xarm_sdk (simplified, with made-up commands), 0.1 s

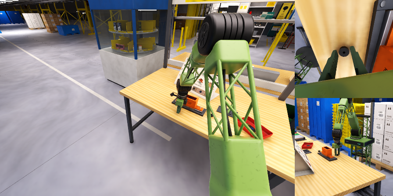R 806 255 6, 0 0 -100, 99 -12 0, 36. Base. Camera 23 226 666, 76 29 -58, 35 -93 0
arm.set_servo_cartesian([806.3, 254.7, 6.2, 180.0, -0.1, 83.0])
arm.set_gripper_position(292)
base.move(0.0, 0.0, 0.0)

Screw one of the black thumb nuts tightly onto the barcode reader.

arm.set_servo_cartesian([806.4, 254.8, 2.2, 180.4, 0.1, 83.0])
arm.set_gripper_position(0)
base.move(0.0, -0.1, 0.0)
